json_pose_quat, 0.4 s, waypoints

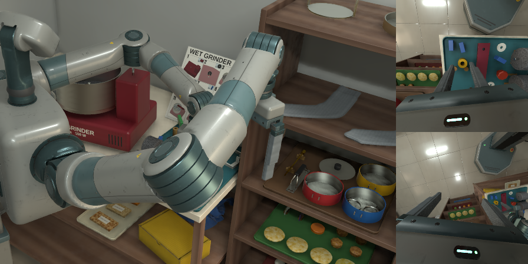R 400 -452 385, 0 0 -100, 0 100 0, 128. L 530 -119 67, 0 0 -100, -51 86 0, 48. Base. Camera -260 -1080 1012, 54 66 -53, 80 -60 7
{"right": {"position": [0.400, -0.452, 0.385], "rotation": [0.001, 0.000, -1.000, -0.001], "gripper": 0.128}, "left": {"position": [0.530, -0.119, 0.067], "rotation": [0.002, -0.265, 0.964, 0.000], "gripper": 0.048}, "base": [0.000, 0.000, 0.000]}

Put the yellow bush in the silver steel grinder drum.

{"left": {"position": [0.530, -0.116, 0.021], "rotation": [0.001, -0.265, 0.964, 0.001]}}
